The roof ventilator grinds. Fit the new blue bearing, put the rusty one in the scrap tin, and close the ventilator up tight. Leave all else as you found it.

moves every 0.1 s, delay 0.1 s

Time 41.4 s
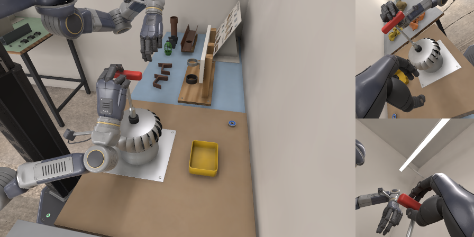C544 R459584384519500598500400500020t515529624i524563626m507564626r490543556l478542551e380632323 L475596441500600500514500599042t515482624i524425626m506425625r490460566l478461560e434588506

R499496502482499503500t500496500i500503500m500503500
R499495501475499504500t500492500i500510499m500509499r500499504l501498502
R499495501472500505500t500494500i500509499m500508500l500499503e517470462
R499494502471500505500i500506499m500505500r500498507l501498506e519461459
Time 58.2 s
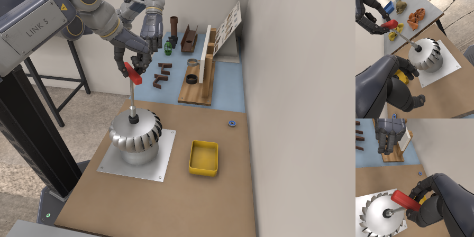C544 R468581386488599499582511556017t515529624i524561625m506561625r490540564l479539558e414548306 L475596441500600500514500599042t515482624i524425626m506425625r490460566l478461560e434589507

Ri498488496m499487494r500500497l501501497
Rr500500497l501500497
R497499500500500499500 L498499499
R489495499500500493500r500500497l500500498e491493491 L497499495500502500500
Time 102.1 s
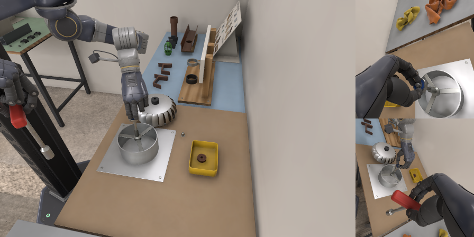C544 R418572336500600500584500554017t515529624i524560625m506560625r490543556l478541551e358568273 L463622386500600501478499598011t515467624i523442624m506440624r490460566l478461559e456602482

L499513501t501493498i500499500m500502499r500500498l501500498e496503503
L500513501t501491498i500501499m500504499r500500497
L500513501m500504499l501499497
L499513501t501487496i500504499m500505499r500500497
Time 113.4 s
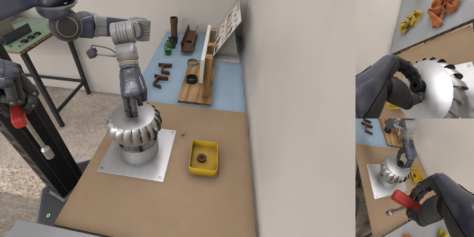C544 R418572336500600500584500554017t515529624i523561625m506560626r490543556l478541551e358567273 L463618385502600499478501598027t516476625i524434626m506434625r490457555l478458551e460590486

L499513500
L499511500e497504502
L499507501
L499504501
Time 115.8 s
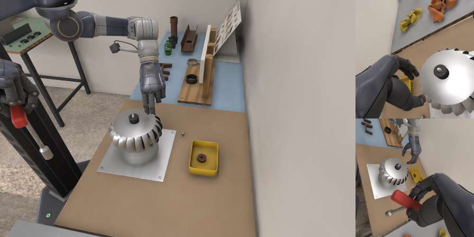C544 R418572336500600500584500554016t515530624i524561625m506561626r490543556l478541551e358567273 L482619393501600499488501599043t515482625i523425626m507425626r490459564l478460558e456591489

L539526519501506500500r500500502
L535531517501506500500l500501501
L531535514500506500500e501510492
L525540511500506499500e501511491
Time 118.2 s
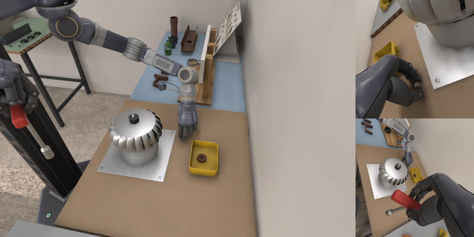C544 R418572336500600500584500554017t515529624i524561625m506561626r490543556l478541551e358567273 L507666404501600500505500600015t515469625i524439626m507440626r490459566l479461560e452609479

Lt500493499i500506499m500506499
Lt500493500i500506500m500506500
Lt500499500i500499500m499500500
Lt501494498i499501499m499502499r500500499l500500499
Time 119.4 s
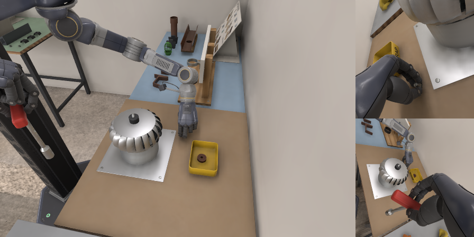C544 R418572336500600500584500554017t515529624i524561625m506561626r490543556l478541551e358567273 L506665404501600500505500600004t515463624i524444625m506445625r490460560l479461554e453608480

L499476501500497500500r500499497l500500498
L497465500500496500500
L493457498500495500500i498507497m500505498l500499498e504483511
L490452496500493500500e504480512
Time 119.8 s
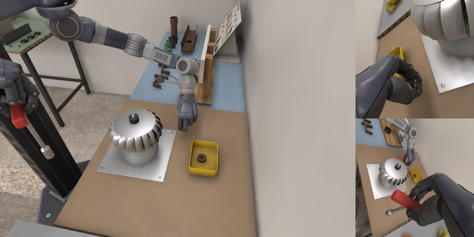C544 R418572336500600500584500554017t515529624i524561625m506561626r490543556l478541551e358567273 L505651403501600500499500600004t515463624i524444625m505446625r490459557l479460552e454603484

L485451494500493501500r499499499e503481511
L480453492500493501500e502484509
L474457490500493500500l500499499e502484508
L470460487500493500500t500489497r500499499e503484507
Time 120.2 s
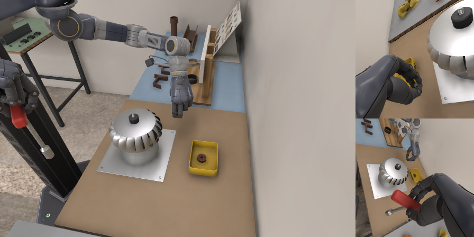C544 R418572336500600500584500554017t515529624i524561625m506561626r490543556l478541551e358567273 L497631400500600500488500599004t515463624i524444625m505446625r490458557l478459551e454596489

L465464485500493500500e504485505
L462468484500493500500e505485503
L459472483500493501500e508484499
L458476482500493501500
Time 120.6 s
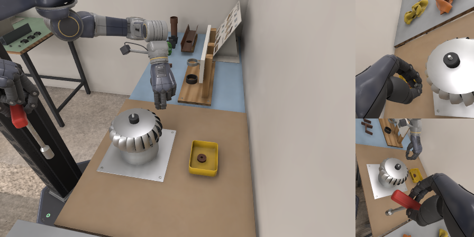C544 R418572336500600500584500554017t515529624i524561625m506561626r490543556l478541551e358567273 L481616393501600500478500598004t515463624i524445625m505446625r490457556l478459551e457588490

L460481483499492500500
L463487484499492500500
L471498488500494501500
L481507492500495501500
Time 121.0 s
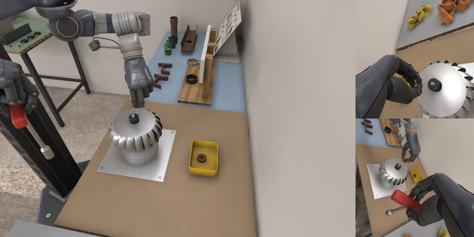C544 R418572336500600500584500554017t515529624i524561625m506561626r490543556l478541551e358567273 L465611386501600500468500595004t515463624i524445625m505446625r490457556l478459551e462584486

L490511496
L496511499e498504501
L499507501500499500500
L499502501
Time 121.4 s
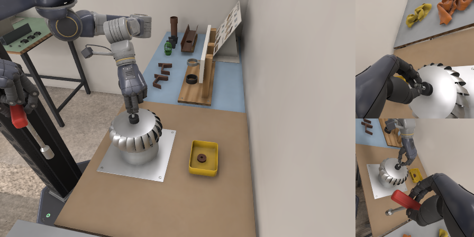C544 R418572336500600500584500554017t515529624i524561625m506561626r490543556l478541551e358567273 L463615385500600500465500594004t515463624i524445625m505446625r490457556l478459551e462586485

Rt504525491i498488496m499487494
hold
hold
L500501501
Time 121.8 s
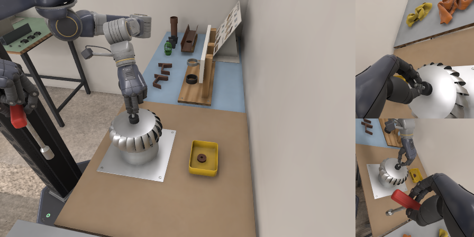C544 R418572336500600500584500554017t516529624i525561625m505561626r490543556l478541551e358567273 L463616385500600500465500593004t515463624i524445625m505446625r490457556l478459551e461586485

L500503501500501500500
L500504501
L499504501
L499504501
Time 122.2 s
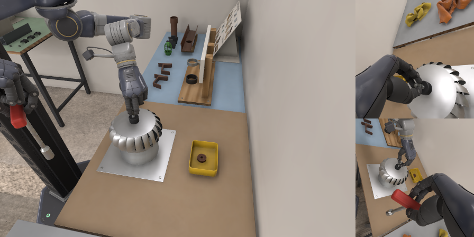C544 R418572336500600500584500554017t516529624i525561625m505561626r490543556l478541551e358567273 L463617386500600500465500594004t515463624i524445625m505446625r490457556l478459551e461587486

L499504500
L499504500
L499504500
hold
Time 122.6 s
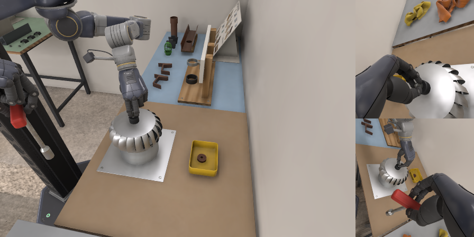C544 R418572336500600500584500554017t516529624i525561625m505561626r490543556l478541551e358567273 L463619385500600500465500594004t514464625i524445625m505446624r490457556l478459551e460588486

hold
L500501501500518500500
L500501501500536500500
Rt502525491i497487495m500488495 L500501501500542500500t501488495i499505498
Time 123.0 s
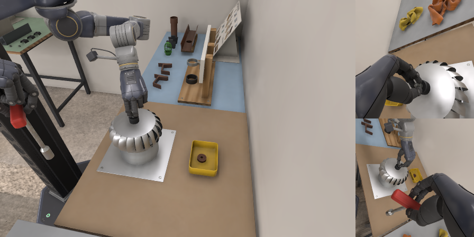C544 R418572336500600500584500554017t516529624i525561625m505561626r490543556l478541551e358567273 L463619386500600500490500600004t515464625i524444625m505447624r490457556l478459551e460588486

L499501500500543500500
L499501500500544500500
L499501500500542500500
L499500500499526500500
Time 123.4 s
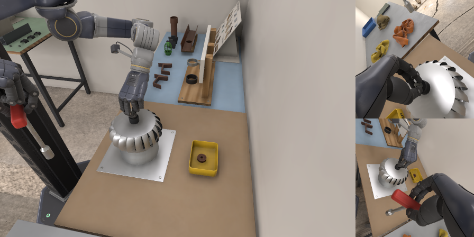C544 R418572336500600500584500554017t516529624i524561625m506561626r490543556l478541551e358567273 L463619385500600500551500586003t516463624i524444625m505447624r490457556l478459551e465589478

L498500501500510501500
L498500501500502500500
Lt498489497i498507498m501503499
hold
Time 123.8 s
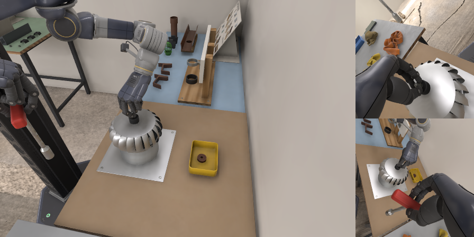C544 R418572336500600500584500554017t516529624i524561625m506561626r490543556l478541551e358567273 L463619385500600499558500581003t516463624i524444625m505447624r490457556l478459551e466590477

Lt499492498i498505498m500502499
Lt500497499i500502499m500501499
R499499501 L498501501500499500500t500500499i500499500m499499500
R503499505 Lt500502499i500498500m500498500e501496501
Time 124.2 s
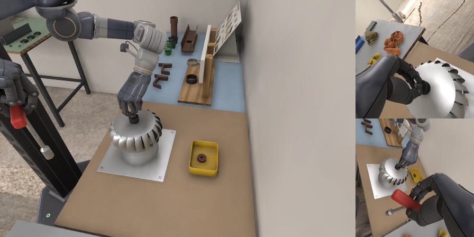C544 R418572336500600500584500554017t516529624i524561625m506561626r490543556l478541551e358567273 L463619385500600499557500582005t516465624i524443625m506447624r490457556l478459551e465590477

R507499510 L499500501501501500500t500503499i500496500m500497500
R515499518t501525491 L499495501t500504500i500495500m500495500
R522499527 L499489501t500512501i501487500m500482501r500500503l500501501
R528499534500499500500 L499482502t499514501i500485500m500478501r500501504l500502505
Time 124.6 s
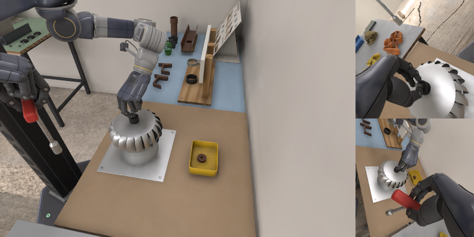C544 R424572342499600500584500554017t515529624i524561625m506561626r490543556l478541551e363565274 L463618385500600500558500581013t516468624i524439625m505443624r490457556l478459551e466588477

R531499538e541477512 L499477504499498500500m501484501r500502507l500501504
R533500540e542476517 L501476512499495500500m501494500r500501504l501501506
R533500540500499499500e542479521 L503478522500492500500r500500504
R533499540 L506481534500490500500t500501500r500500502l501501504
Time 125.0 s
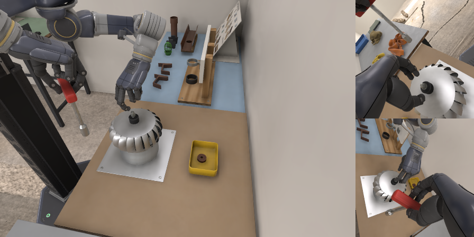C544 R440573360499600500583501556016t515530624i524561625m506561626r490543556l478541551e386552282 L464608390500600500552500585041t515481624i524425625m506425625r490459563l479461557e465583481

R533499540 L508483542500489500500t500501500r500500502l500500502
R533499539 L508486546500489501500r500500502l500500502e471497534
R532499538500499499500 L508489547500489501500r500500502l500500501
R529500534e529491530 L508490548501489500500r500501501
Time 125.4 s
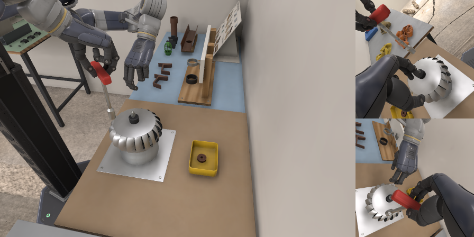C544 R455573377499600500583501556016t515530624i524561625m506561626r490543556l478541551e403547295 L469602410500600499537501593042t515481624i524425625m506425625r490459565l479461560e452583496

R524501528 L508492548501490500500r500501501
R516504518 L508492547501490500500
R508506509 L508493545500490500500e469501518
R502504502 L507494540500491500500e474498514
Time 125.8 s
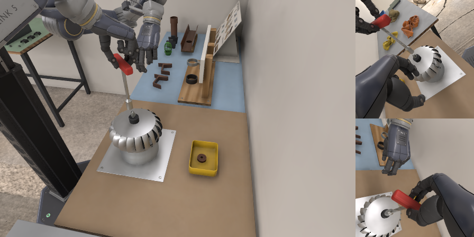C544 R463574386499600499582501557016t515530624i524561625m506561626r490543556l478541551e410545302 L472599429500600499524501597042t515481624i524425625m506425625r490460566l479461560e441584504

L506494534501492500500e480499510
L504496524501495500500e488498506
L502498515501497500500
L500499507
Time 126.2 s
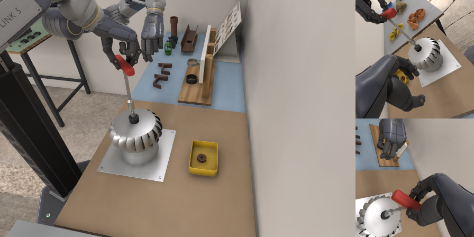C544 R464575386500600500582500557016t515530624i524561625m506561626r490543556l478541551e410546303 L475597443500600499514501599042t515481624i524425625m506425625r490460566l479461560e431584509

hold
hold
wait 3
R498499499 L498499498
hold
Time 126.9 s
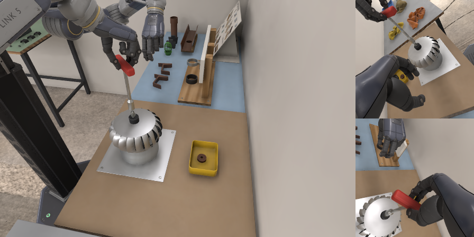C544 R464575386500600500582500557016t515530624i524561625m506561626r490543556l478541551e410546303 L476597443500600500513500599042t515481624i524425625m506425625r490460566l479461560e431584510

L498499498
hold
hold
R498500499500507499500
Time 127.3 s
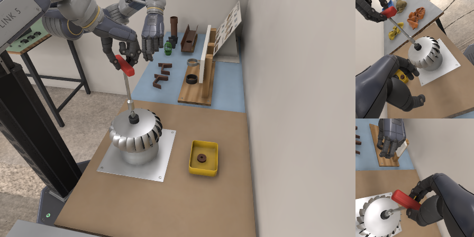C544 R463575386500600500582500557016t515530624i524561625m506561626r490543556l478541551e410546302 L475597443500600500513500599042t515481624i524425625m506425625r490460566l479461560e431584509

R498501499499514499500
R498501499499517499500e502492506
R498501499499516499500e505499506
R498501499500510499500
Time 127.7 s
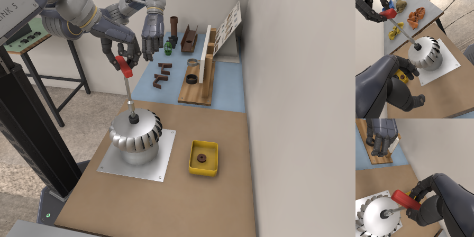C544 R463576385501600498592500539016t515530624i524561625m506561626r490543556l478541551e411543304 L475597443500600500513500599042t515481624i524425625m506425625r490460566l479461560e431584509

hold
hold
hold
R498500499499500500500
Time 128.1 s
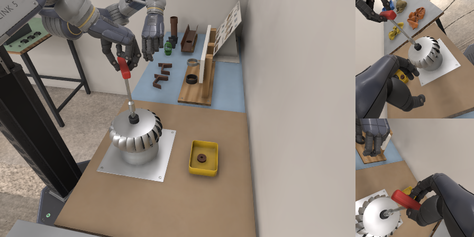C544 R463576385501600499594499534016t515530624i524561625m506561626r490543556l478541551e411543305 L475597443500600500513500599042t515481624i524425625m506425625r490460566l479461560e431584509

R498502499m500487493
R498504499
R498505499500501500500
R499503499500505500500
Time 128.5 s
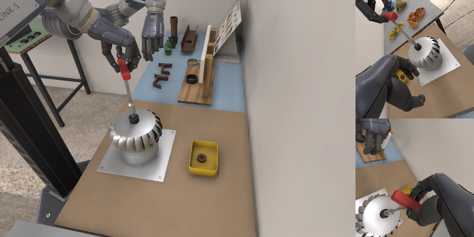C544 R463578385501600498594500533016t515529624i524561625m506561625r490543556l478541551e411544305 L475597443500600500513500599042t515481624i524425625m506425625r490460566l479461560e431584509

R499502500500509500500
R498501500500511500500e506501508
R498500500500512500500e509507509
R498500499500513500500
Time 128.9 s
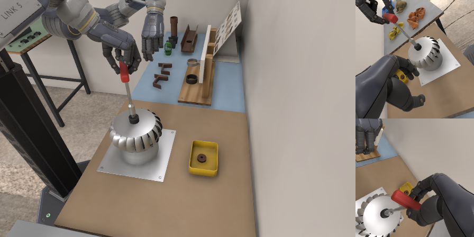C544 R463579385501600498598500520016t515529624i524561625m506561625r490543556l478541551e413543307 L475597443500600500513500599042t515481624i524425625m506425625r490460566l479461560e431584509

R498500499500512499500
R498499499500507499500
R498499500
hold
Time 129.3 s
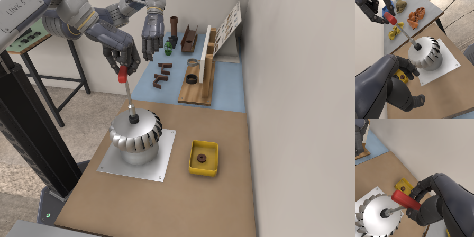C544 R463579385501600498600499506016t515529624i524561625m506561625r490543556l478541551e415543310 L475597443500600500513500599042t515481624i524425625m506425625r490460566l479461560e431584509

hold
R499501499
R499504499
R498505500
R498504500
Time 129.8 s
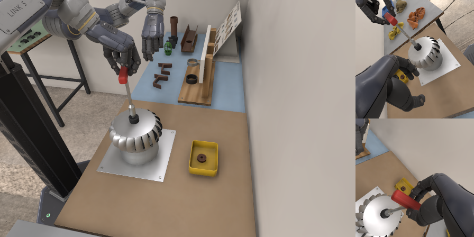C544 R463581385501600498600499507016t515529624i524561625m506561625r490543556l478541551e415544309 L475597443500600500513500599042t515481624i524425625m506425625r490460566l479461560e431584509

hold
hold
R498501499t502519494i498491497m499490496
R499501499500499501500t501507499i499497499m500497499
R499501499500500501500t500499500i500501500m500501500
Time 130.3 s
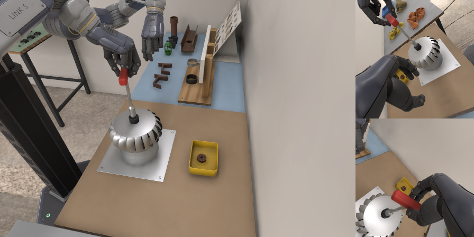C544 R463581385501600498600499507017t515529624i523561625m506561626r490543556l478541551e415544309 L475597443500600500513500599042t515481624i524425625m506425625r490460566l479461560e431584509

R498501499500501499500t500498500i500502500m500502500
R495500500501501493500t500497500i500503500m500503500
R493498500503500487500t500496500i500504500m500504500
R493496499503500484500t500490499i500512500m500513499r500498504l500499503
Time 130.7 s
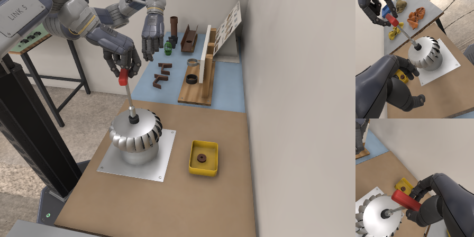C544 R463581385507600499600493506023t515526625i523564625m506564626r490543556l478541551e414545307 L476597443500600500513500599042t515481624i524425625m506425625r490460566l479461560e431584509

R494496499502500483500t500483499i500519500m500520499e492496491
R495496501501500483500t500477500i500525500m500525500r500498507l501498506
R495496503501499485500t500481500i500521500m500520500r500500504l501499503 L499499500
R498497507501495491500r500500503l500500502
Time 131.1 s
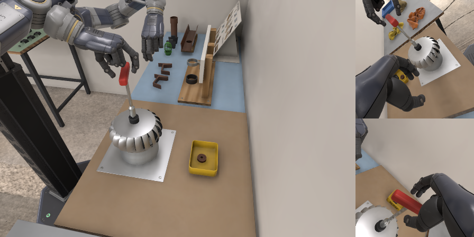C544 R462580386532595501595468506065t514507624i524586626m506587625r490541561l478540555e411543305 L475597443500600500513500599042t515481624i524425625m506425625r490460566l479461560e431584509

R501498510501491497500r500500502l500500502
R504498513500489499500i500501500r500500502
R507498515500488500500r500500502
R512498516500488500500r500500502l500500502e503506501
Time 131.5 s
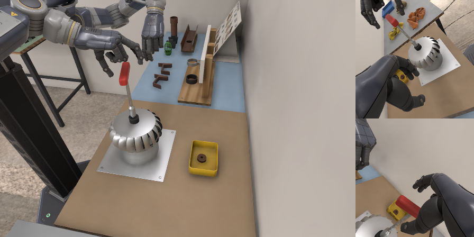C544 R463579390537593506591463516080t514499624i524594625m506594625r490541564l478539557e411546304 L475597443500600500513500599042t515481624i524425625m506425625r490460566l479461560e431584509

R517499514501489500500e503507501
R523499508501489500500r500499501e502511498
R526499501500489500500l501500501e500513494
R524499491500489500500e496513490
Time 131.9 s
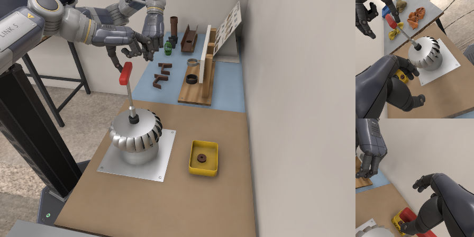C544 R473578396534593513587464534081t515499624i524594625m506594625r490541566l478539559e413550304 L475597443500600500513500599042t515481624i524425625m506425625r490460566l479461560e431584509

R518499483500489500500e491513484
R508498478501489499500e486513480
R499498476501489499500t500502501e482514477
R488498479500488500500e481513478
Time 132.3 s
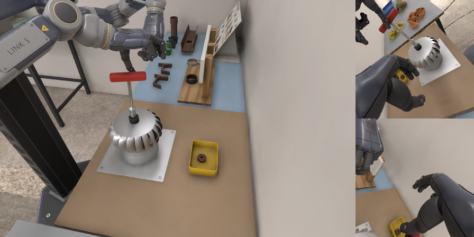C544 R479578390532593518581464546081t516499624i524594625m506594625r490540566l479539560e409554298 L476597443500600500513500599042t515481624i524425625m506425625r490460566l479461560e431583509

R478498485500488500500t499500500e481511480
R472498496500488500500
R470499506500489500500
R472500516500489500500
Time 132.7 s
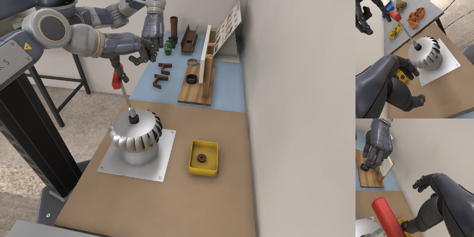C544 R470577385528593524570463561079t515501625i524594625m506594625r490540566l479539560e401560290 L475597442500600500513500599042t515481624i524425625m506425625r490460566l479461560e431584509

R478500522500489500500t500498500
R487500528500488500500e514501512
R496500530500488500500
R507500526500489500500
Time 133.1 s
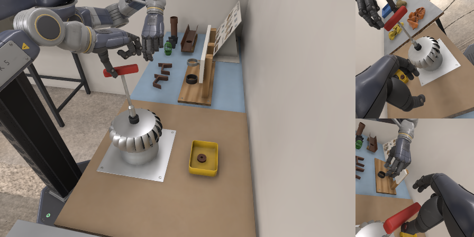C544 R463578396523593528558463572081t514498624i524594625m506594625r490540566l479539560e406561294 L475597443500600500513500599042t515481624i524425625m506425625r490460566l479461560e431583509

R516500519500489500500t502501500
R522499509500489500500
R523500499501489500500t501502500
R519500488501489500500
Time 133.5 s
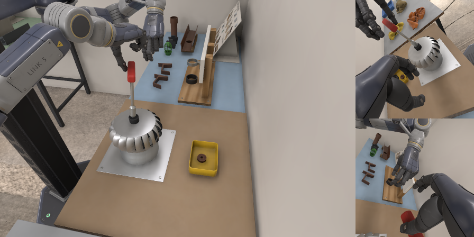C544 R470578403518593532545464581082t516498624i524594625m506594625r490540566l479539560e414567302 L475597443500600500513500599042t515481624i524425625m506425625r490460566l479461560e431583509

R512500480500489500500
R502499475500489499500t499501500
R493500473500489499500e493510492
R484500476e488506486
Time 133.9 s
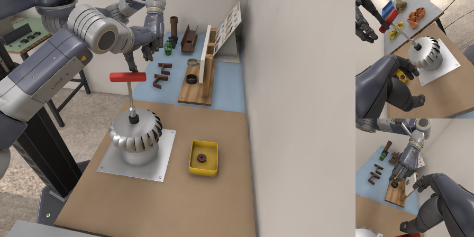C544 R474578394512593535531463588079t516500624i524594625m506594625r490540566l479539560e413573301 L475597443500600500513500599042t515481624i524425625m506425625r490460566l479461560e431583509

R477500482500498500500t499499500e486505484
R472499493t499499500e487504486
R471499503e490500489
R475499513t500499500
